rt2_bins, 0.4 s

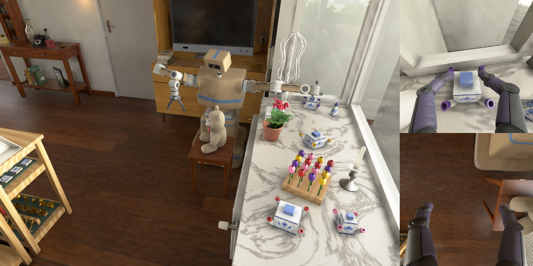R 348 -318 -17, 0 0 -100, 0 100 0, 126, tips 0 -74 146, 0 74 147. L 90 773 139, -86 11 -50, 13 99 0, 46, tips 0 31 146, 0 -31 147. Base. Camera 2213 475 1110, -79 -25 -56, -28 96 -2

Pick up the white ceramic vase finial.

0 128 128 128 128 128 128 0 128 128 128 128 128 128 125 128 117 128 128 130 162 128 128 128 128 128 128 128 128 128
